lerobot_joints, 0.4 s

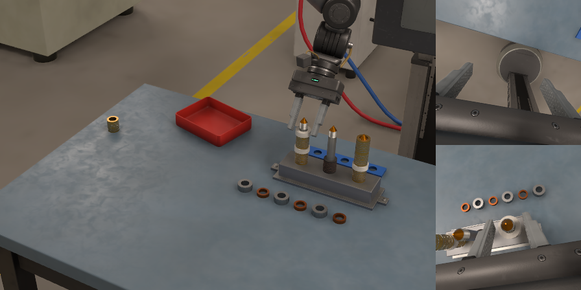R joints 118 21 -127 130 -65 -34 17, 545 -199 985, 64 -3 -77, -4 -100 0, 46. L joints 136 36 -100 140 -72 37 -163, 346 215 1117, 0 0 -100, 0 -100 0, 110. Torso joints 715. Base. Camera 1846 272 1851, -74 -39 -55, -46 89 -1
{"right_j1.pos": 118.1, "right_j2.pos": 20.9, "right_j3.pos": -127.0, "right_j4.pos": 129.5, "right_j5.pos": -64.9, "right_j6.pos": -33.6, "right_j7.pos": 16.8, "right_grip.pos": 41, "left_j1.pos": 135.7, "left_j2.pos": 36.2, "left_j3.pos": -99.8, "left_j4.pos": 140.1, "left_j5.pos": -71.7, "left_j6.pos": 36.8, "left_j7.pos": -163.2, "left_grip.pos": 100, "t1.pos": 714.5, "forward.pos": 0.0, "left.pos": 0.0, "turn_left.pos": 0.0}

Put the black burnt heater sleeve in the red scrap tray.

{"right_j1.pos": 118.6, "right_j2.pos": 21.1, "right_j3.pos": -126.8, "right_j4.pos": 129.7, "right_j5.pos": -64.9, "right_j6.pos": -33.1, "right_j7.pos": 16.7, "right_grip.pos": 47, "left_j1.pos": 135.7, "left_j2.pos": 36.2, "left_j3.pos": -99.8, "left_j4.pos": 140.1, "left_j5.pos": -71.7, "left_j6.pos": 36.8, "left_j7.pos": -163.2, "left_grip.pos": 100, "t1.pos": 714.6, "forward.pos": 0.1, "left.pos": 0.0, "turn_left.pos": 0.0}
